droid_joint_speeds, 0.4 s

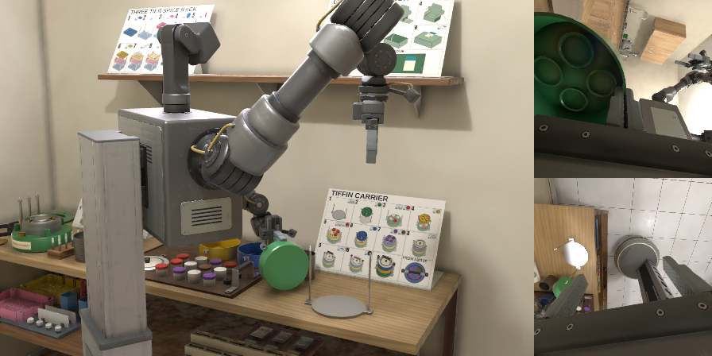R joints 152 34 -121 118 -74 46 -154, 414 -263 515, 0 0 -100, -64 -77 0, 110. L joints 58 46 -92 61 -39 82 108, 488 258 160, -19 -98 -1, 0 -1 100, 2. Torso joints 812. Camera -431 -1314 715, 47 86 -19, 88 -48 0

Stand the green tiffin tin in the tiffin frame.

[-0.01, 0.00, 0.00, 0.01, 0.01, -0.01, 0.01, 0.00, 0.14, 0.32, 0.27, 0.67, -0.12, -0.55, 0.29, 1.00, 0.004]
